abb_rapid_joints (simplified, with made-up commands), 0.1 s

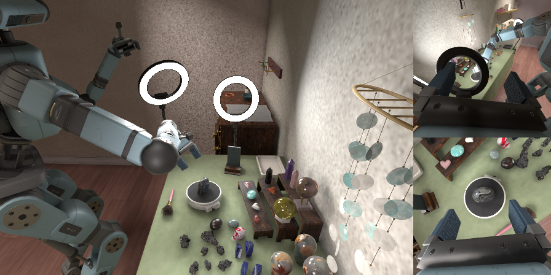R joints 54 55 -83 110 -149 103 130, 519 -409 190, 20 -63 -76, -95 -30 0, 94. L joints 44 12 -14 108 -76 83 -48, 533 86 602, -18 -98 -7, -95 19 -26, 94. Torso joints 422. Camera -12 -1120 785, 58 66 -48, 75 -66 -1
T_ROB_R: MoveAbsJ [53.8,54.5,-82.9,109.6,-148.8,103.0,129.9], v10, fine, tool0;
T_ROB_R: g_MoveTo 93.5;
T_ROB_L: MoveAbsJ [44.0,11.8,-13.7,107.6,-75.6,82.5,-47.9], v10, fine, tool0;
T_ROB_L: g_MoveTo 94.0;
Set_torso [421.7];

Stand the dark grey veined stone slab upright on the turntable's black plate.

Stop;
